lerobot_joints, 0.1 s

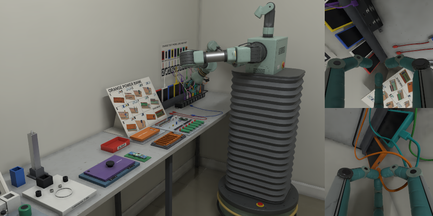R joints 60 27 -8 58 60 -114 27, 691 -450 194, 39 -8 -92, 92 5 39, 7, tips 0 -9 132, 12 6 133, -11 5 133. L joints 86 38 -108 134 64 -104 137, 497 150 175, 67 0 -74, -74 0 -67, 30, tips 0 23 132, 20 -12 133, -20 -12 132. Torso joints 386. Base. Camera -541 2008 679, 53 -79 -29, -83 -56 0
{"right_j1.pos": 59.8, "right_j2.pos": 27.2, "right_j3.pos": -8.4, "right_j4.pos": 58.0, "right_j5.pos": 59.9, "right_j6.pos": -114.3, "right_j7.pos": 27.0, "right_grip.pos": 5, "right_thumb_x.pos": 0.0, "right_thumb_y.pos": -9.0, "right_thumb_z.pos": 131.6, "right_index_x.pos": 12.0, "right_index_y.pos": 6.0, "right_index_z.pos": 132.8, "right_middle_x.pos": -11.1, "right_middle_y.pos": 5.0, "right_middle_z.pos": 132.8, "left_j1.pos": 86.4, "left_j2.pos": 38.3, "left_j3.pos": -108.3, "left_j4.pos": 134.2, "left_j5.pos": 64.4, "left_j6.pos": -104.4, "left_j7.pos": 137.2, "left_grip.pos": 21, "left_thumb_x.pos": 0.0, "left_thumb_y.pos": 22.8, "left_thumb_z.pos": 132.4, "left_index_x.pos": 19.8, "left_index_y.pos": -11.7, "left_index_z.pos": 133.0, "left_middle_x.pos": -19.8, "left_middle_y.pos": -11.6, "left_middle_z.pos": 132.3, "t1.pos": 385.6, "forward.pos": 0.0, "left.pos": 0.0, "turn_left.pos": 0.0}

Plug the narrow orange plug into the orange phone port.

{"right_j1.pos": 61.1, "right_j2.pos": 26.5, "right_j3.pos": -10.1, "right_j4.pos": 53.6, "right_j5.pos": 56.9, "right_j6.pos": -108.6, "right_j7.pos": 23.7, "right_grip.pos": 5, "right_thumb_x.pos": 0.0, "right_thumb_y.pos": 6.2, "right_thumb_z.pos": 119.2, "right_index_x.pos": -11.2, "right_index_y.pos": -6.1, "right_index_z.pos": 110.2, "right_middle_x.pos": 12.8, "right_middle_y.pos": -7.6, "right_middle_z.pos": 110.4, "left_j1.pos": 86.4, "left_j2.pos": 38.3, "left_j3.pos": -108.3, "left_j4.pos": 134.3, "left_j5.pos": 64.4, "left_j6.pos": -104.4, "left_j7.pos": 137.2, "left_grip.pos": 21, "left_thumb_x.pos": 0.0, "left_thumb_y.pos": 22.2, "left_thumb_z.pos": 132.5, "left_index_x.pos": 19.5, "left_index_y.pos": -11.3, "left_index_z.pos": 132.9, "left_middle_x.pos": -20.4, "left_middle_y.pos": -11.8, "left_middle_z.pos": 132.3, "t1.pos": 385.6, "forward.pos": 0.0, "left.pos": 0.0, "turn_left.pos": 0.0}
